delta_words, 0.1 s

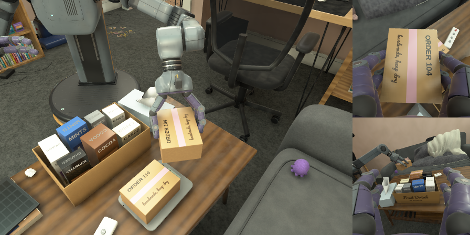R -552 412 683, 86 7 -51, -51 22 -83, 151, tips 22 -87 176, 22 87 176, -22 87 176, -22 -87 176. L 16 518 483, 11 80 -59, -98 1 -17, 114, tips 22 69 177, 22 -64 176, -22 -64 177, -22 68 176. Camera 755, 1 70 72, 100 -2 0

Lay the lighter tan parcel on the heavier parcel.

R right 0 L left 15 up 22 near 18 cw 9 close 15t500495501i500515500m500515501r500482501
